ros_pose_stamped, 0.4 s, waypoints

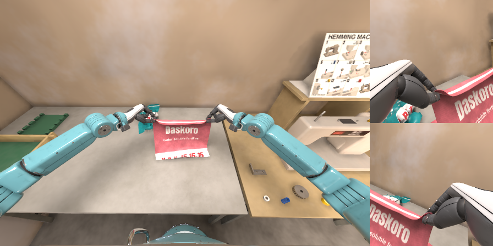R 559 -113 197, 22 61 -76, 92 14 37, 0, tips 16 40 125, 17 51 126, 7 45 63. L 559 152 198, 22 -61 -76, -92 13 -37, 0, tips 15 -40 124, 16 -54 125, 7 -45 64. Base. Head 0 46. Camera 134 0 610, 70 0 -72, 0 -100 0
right_pose: {position: {x: 0.5589, y: -0.1126, z: 0.1970}, orientation: {x: -0.569, y: -0.746, z: -0.330, w: 0.103}}
right_gripper: {position: 0.0000}
right_thumb: {thumb_x: 0.0157, thumb_y: 0.0403, thumb_z: 0.1251}
right_index: {index_x: 0.0165, index_y: 0.0514, index_z: 0.1256}
right_middle: {middle_x: 0.0066, middle_y: 0.0449, middle_z: 0.0626}
left_pose: {position: {x: 0.5590, y: 0.1517, z: 0.1975}, orientation: {x: 0.571, y: -0.745, z: 0.329, w: 0.102}}
left_gripper: {position: 0.0000}
left_thumb: {thumb_x: 0.0153, thumb_y: -0.0401, thumb_z: 0.1237}
left_index: {index_x: 0.0164, index_y: -0.0539, index_z: 0.1250}
left_middle: {middle_x: 0.0068, middle_y: -0.0447, middle_z: 0.0645}
base: {forward: 0.0000, left: 0.0000, turn_left: 0.000}
head: {pan: 0.002, tilt: 0.801}

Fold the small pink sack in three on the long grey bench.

right_pose: {position: {x: 0.6476, y: -0.1086, z: 0.2024}, orientation: {x: -0.609, y: -0.719, z: -0.334, w: 0.020}}
right_thumb: {thumb_x: 0.0164, thumb_y: 0.0559, thumb_z: 0.1196}
right_index: {index_x: 0.0185, index_y: 0.0381, index_z: 0.1208}
right_middle: {middle_x: 0.0066, middle_y: 0.0448, middle_z: 0.0632}
left_pose: {position: {x: 0.6476, y: 0.1536, z: 0.2036}, orientation: {x: 0.613, y: -0.717, z: 0.332, w: 0.020}}
left_thumb: {thumb_x: 0.0163, thumb_y: -0.0514, thumb_z: 0.1197}
left_index: {index_x: 0.0185, index_y: -0.0439, index_z: 0.1211}
left_middle: {middle_x: 0.0068, middle_y: -0.0451, middle_z: 0.0630}
head: {pan: 0.005, tilt: 0.800}
